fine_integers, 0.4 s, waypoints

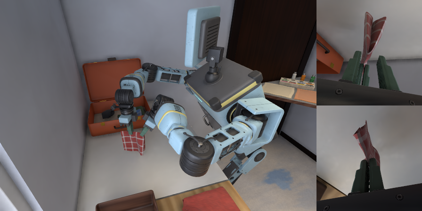R 557 -16 187, -3 1 -100, -48 -88 0, 4. L 495 20 199, 47 -24 -85, 47 88 0, 30. Base. Camera 584 747 773, -20 -84 -50, -97 25 -3
55739,-1554,18711,-30406,7687,542,361,49489,1960,19915,6245,25162,-1728,2970,0,0,0

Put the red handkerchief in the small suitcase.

55788,-1827,18960,-30287,7868,434,589,46697,3428,24868,6252,25160,-1727,2970,-22,-4,-1
